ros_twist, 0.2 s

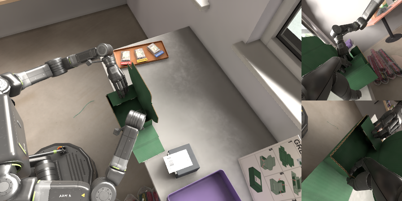R 628 -102 789, 29 -29 -91, 4 96 -29, 38, tips 19 44 123, 22 56 122, 3 138 115, -16 133 108, -28 100 105. L 581 134 825, 2 -37 -93, -4 93 -38, 84, tips 15 -5 125, 21 -102 125, 4 -106 125, -13 -89 122, -28 -94 107. Base. Camera 480 -507 1817, 21 45 -87, 92 -40 1

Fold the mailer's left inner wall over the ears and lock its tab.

right_twist: {linear: {x: 0.000, y: 0.000, z: 0.000}, angular: {x: 0.00, y: 0.00, z: 0.00}}
right_gripper: {position: 0.023}
right_thumb: {thumb_x: 0.000, thumb_y: 0.000, thumb_z: 0.000}
right_index: {index_x: 0.000, index_y: 0.000, index_z: 0.000}
right_middle: {middle_x: 0.000, middle_y: 0.000, middle_z: 0.000}
right_ring: {ring_x: 0.000, ring_y: 0.000, ring_z: 0.000}
right_little: {little_x: 0.000, little_y: 0.000, little_z: 0.000}
left_twist: {linear: {x: 0.004, y: -0.034, z: 0.011}, angular: {x: 0.00, y: 0.00, z: 0.00}}
left_gripper: {position: 0.074}
left_thumb: {thumb_x: 0.004, thumb_y: -0.034, thumb_z: 0.000}
left_index: {index_x: 0.000, index_y: 0.000, index_z: 0.000}
left_middle: {middle_x: 0.000, middle_y: 0.000, middle_z: 0.000}
left_ring: {ring_x: 0.000, ring_y: -0.050, ring_z: 0.000}
left_little: {little_x: -0.001, little_y: 0.055, little_z: 0.001}
cmd_vel: {linear: {x: 0.000, y: 0.000}, angular: {z: 0.00}}
